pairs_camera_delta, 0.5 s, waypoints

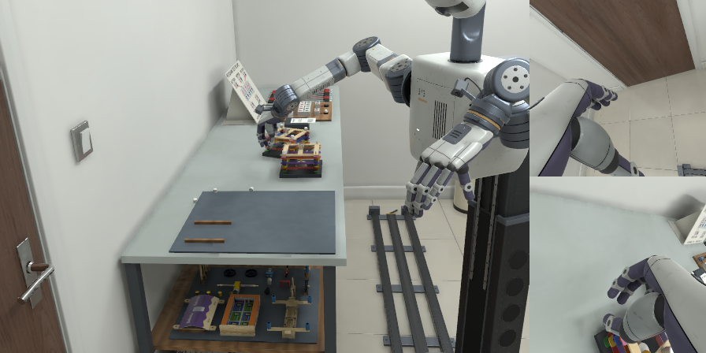R 8 -118 1977, 2 92 40, -56 -32 76, 20, tips 15 29 124, 24 64 125, 6 65 125, -10 40 66, -21 39 59. L 303 40 926, 6 93 37, 95 -16 26, 96, tips 15 12 123, 21 -106 124, 4 -106 125, -13 -107 122, -28 -104 102. Base. Camera 761, -6 -93 -37

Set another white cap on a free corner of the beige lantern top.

R: position x=-163 y=+103 z=-52 rotation rx=+0.4 ry=+5.7 rz=+2.1 grip=+1 thumb thumb_x=+0 thumb_y=+0 thumb_z=+0 index index_x=+0 index_y=+1 index_z=+0 middle middle_x=+0 middle_y=+1 middle_z=+0 ring ring_x=+0 ring_y=+0 ring_z=+0 little little_x=+0 little_y=+0 little_z=+1 | L: position x=-1 y=+0 z=+0
